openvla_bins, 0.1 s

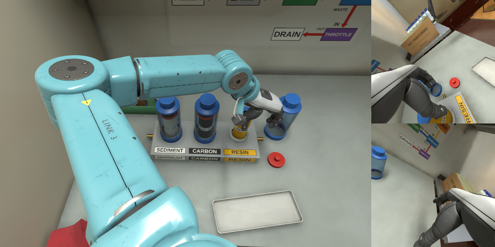R 523 119 406, 2 58 82, 53 -70 48, 96, tips 15 -12 123, 21 106 124, 4 106 125. L 198 4 603, 2 58 82, -98 16 -9, 60, tips 15 -9 125, 22 -84 126, 4 -84 125. Base. Camera 671, -2 -58 -82

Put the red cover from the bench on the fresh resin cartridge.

128 128 128 128 128 128 255 128 128 128 128 128 128 128 128 128 138 139 133 128 120 116 186 128 128 128 128 128 128 128 128 128 128 128 128
